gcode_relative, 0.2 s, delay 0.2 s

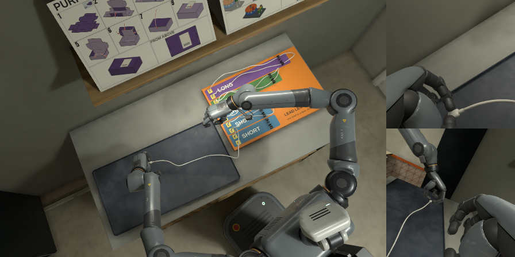R 597 -52 193, -3 39 -92, 48 81 33, 10, tips 18 28 106, 26 64 108, 6 44 74, -13 40 65. L 669 274 83, -7 -17 -98, -95 30 2, 0, tips 17 -34 107, 25 -56 109, 6 -45 64, -13 -42 57. Base. Camera 286 218 1508, 25 -14 -96, -63 -77 -5

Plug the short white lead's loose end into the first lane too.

T1 G91 G1 X17.9 Y31.3 Z10.0 A5.6 B-3.4 C-1.2 S13.1
T2 G91 G1 X-14.4 Y-31.5 Z15.5 A-8.1 B3.9 C3.5 S0.0
